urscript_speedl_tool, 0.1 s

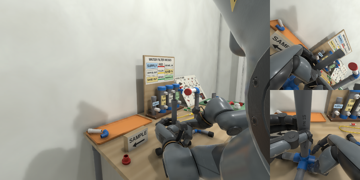R 180 327 514, -45 87 -19, -23 9 97, 19, tips 16 21 124, 26 69 125, 6 43 73, -13 40 65. L 151 223 499, 67 -3 74, 74 -3 -67, 13, tips 19 -32 123, 25 -61 125, 6 -62 124, -14 -43 56. Camera 351, -1 16 99, 100 4 0

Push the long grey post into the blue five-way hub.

speedl(in_tool([0.023, -0.008, -0.006, 0.00, 0.00, 0.00]), a=5) # right
rq_move(206) # right
set_thumb([0.000, 0.000, 0.000]) # right
set_index([0.000, 0.000, 0.000]) # right
set_middle([0.000, 0.000, 0.000]) # right
set_ring([0.000, 0.000, 0.000]) # right
speedl(in_tool([0.000, 0.000, 0.000, 0.00, 0.00, 0.00]), a=5) # left
rq_move(255) # left
set_thumb([0.000, 0.000, 0.000]) # left
set_index([0.000, 0.000, 0.000]) # left
set_middle([0.000, 0.000, 0.000]) # left
set_ring([0.000, 0.000, 0.000]) # left
